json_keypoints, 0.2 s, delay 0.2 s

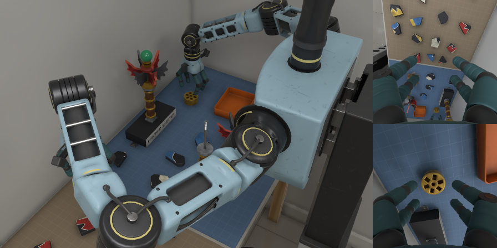R 530 -378 81, 0 0 -100, -97 23 0, 54, tips 18 -35 131, 19 35 131, -19 36 131, -19 -36 131. L 403 329 371, 0 0 -100, 99 15 0, 56, tips 18 36 131, 19 -36 131, -19 -36 131, -19 36 131. Base. Camera -102 767 1107, 36 -63 -68, -87 -50 0
{"right": {"points": [530.3, -377.7, 201.2, 566.1, -386.4, 81.1, 493.6, -369.3, 81.4], "thumb": [18.1, -35.5, 131.3], "index": [18.6, 35.2, 130.5], "middle": [-18.6, 35.7, 130.9], "ring": [-18.6, -35.8, 131.1]}, "left": {"points": [402.9, 329.1, 490.7, 440.5, 334.6, 370.7, 365.5, 323.1, 370.7], "thumb": [18.3, 36.0, 130.8], "index": [18.6, -36.0, 131.3], "middle": [-18.6, -36.0, 130.9], "ring": [-18.6, 36.1, 131.1]}, "base": [0.0, 0.0, 0.000]}

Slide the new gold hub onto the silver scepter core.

{"right": {"points": [531.5, -377.5, 189.6, 568.1, -386.7, 69.8, 495.6, -369.3, 69.5], "index": [18.6, 35.0, 130.6], "middle": [-18.6, 35.9, 131.0], "ring": [-18.6, -35.9, 131.1]}, "left": {"points": [402.8, 329.3, 490.7, 440.4, 334.8, 370.7, 365.2, 323.2, 370.7], "thumb": [18.3, 36.8, 130.7], "index": [18.6, -36.8, 130.8], "middle": [-18.6, -35.2, 131.0], "ring": [-18.6, 35.3, 131.3]}}
